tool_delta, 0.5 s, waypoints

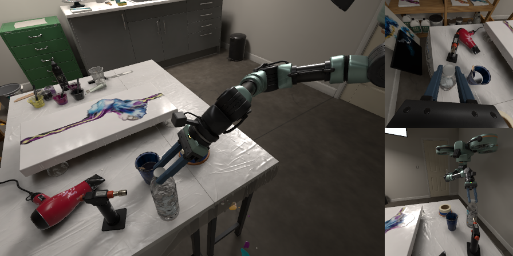R -96 411 302, -71 67 -22, -30 0 95, 31. Camera 1349, -2 66 75, 100 4 0

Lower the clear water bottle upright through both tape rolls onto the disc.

R506503492500500500469
